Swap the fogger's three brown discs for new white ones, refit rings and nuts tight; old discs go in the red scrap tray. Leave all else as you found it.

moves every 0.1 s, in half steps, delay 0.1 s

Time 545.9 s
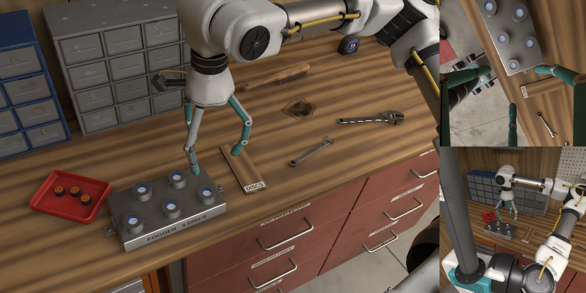C546 R496636374500600500542500591090t500449699i544526700m456526699e581575405

done
